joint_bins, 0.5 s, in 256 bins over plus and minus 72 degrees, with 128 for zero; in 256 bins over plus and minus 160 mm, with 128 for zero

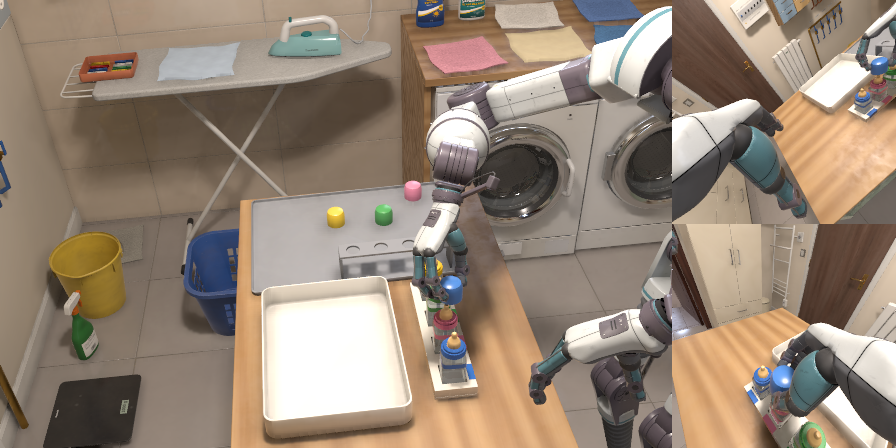R joints 52 51 -48 123 55 -64 52, 588 -83 207, -11 39 -91, 97 25 0, 40, tips 22 27 153, 34 88 154, 8 88 154. L joints 58 72 -34 117 80 -73 8, 599 353 352, 0 1 -100, -87 50 0, 119, tips 21 14 152, 30 -130 154, 6 -130 154. Torso joints 555. Base. Camera 1194 942 1268, -27 -75 -60, -92 38 -6

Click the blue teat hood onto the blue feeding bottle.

132 113 119 114 126 131 117 54 128 128 128 128 128 128 128 128 128 128 128 128 128 128 128 128 255 128 128 128 128 128 128 128 128 128 128 128 128 128
